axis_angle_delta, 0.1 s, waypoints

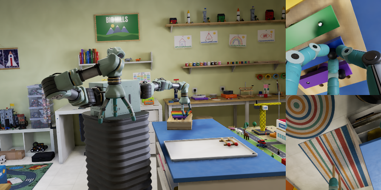R 444 -275 330, 0 0 -100, 0 100 0, 142, tips 0 -82 147, 71 41 147, -71 41 147. L -133 812 118, -1 2 -100, 72 69 1, 13, tips 0 13 147, 14 -8 147, -13 -8 146. Base. Camera 1430 -914 557, -77 62 -11, 63 77 -5

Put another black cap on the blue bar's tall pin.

right position: 0.0 0.0 0.0; rotation: 0.66 -0.75 -0.02 0.1; index: 0.0 0.0 0.0
left position: 0.0 0.0 0.0; rotation: -0.66 -0.74 0.15 0.1; gripper: 1.6; thumb: 0.0 0.2 0.0; index: 0.2 -0.1 0.0; middle: -0.2 -0.1 0.0
base: 0.0 0.0 0.0
